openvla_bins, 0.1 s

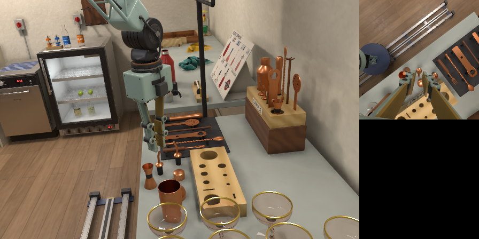R -73 71 1013, 8 90 43, 65 -37 66, 23. Camera 613, -8 -90 -43

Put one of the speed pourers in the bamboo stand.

129 135 131 128 127 127 32
